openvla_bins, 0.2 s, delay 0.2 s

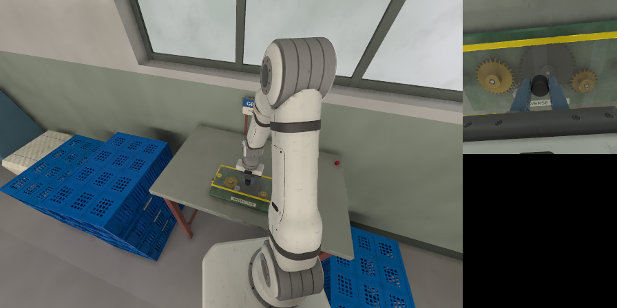R 79 127 798, 0 67 74, 95 23 -21, 25. Base. Camera 753, 0 -67 -74

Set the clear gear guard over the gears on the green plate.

128 129 130 128 128 128 0 128 128 128
